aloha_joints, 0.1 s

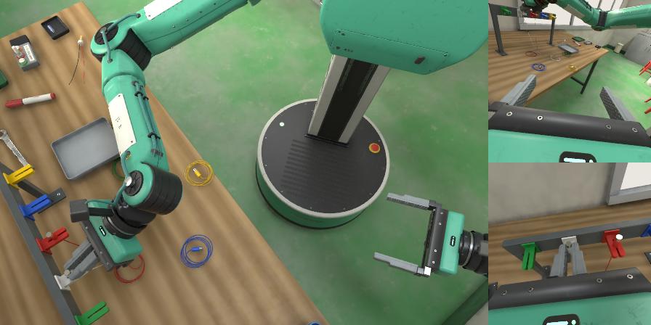R joints 59 51 -55 97 14 -84 72, 747 -446 240, 69 -53 -49, -60 -80 2, 9. L joints 26 33 -25 110 109 -68 127, 508 71 207, -7 -98 -19, -100 6 6, 110. Torso joints 623. Camera 747 -146 871, -40 -11 -91, -29 96 1
[0.446, 0.578, -0.443, 1.921, 1.903, -1.179, 2.217, 1.00, 1.030, 0.886, -0.964, 1.699, 0.237, -1.461, 1.257, 0.08, 0.623]

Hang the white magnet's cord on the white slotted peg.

[0.447, 0.578, -0.444, 1.921, 1.903, -1.179, 2.218, 1.00, 1.028, 0.886, -0.965, 1.699, 0.237, -1.461, 1.258, 0.22, 0.623]
